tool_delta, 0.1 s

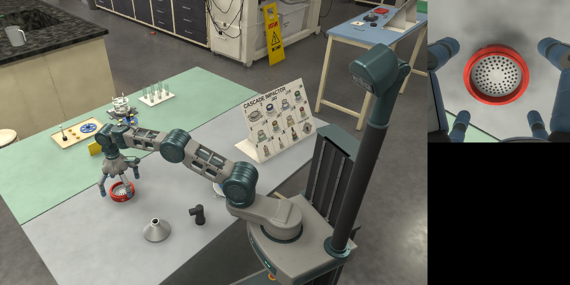R -423 1004 1035, 1 100 0, -77 0 -64, 138, tips 0 -78 157, 78 0 157, 0 78 158, -78 0 157. Base. Camera 1063, -1 61 80, 100 2 0

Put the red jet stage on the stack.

R499500505500500500497t500506500i494500500m500495500r506500500 B500500500
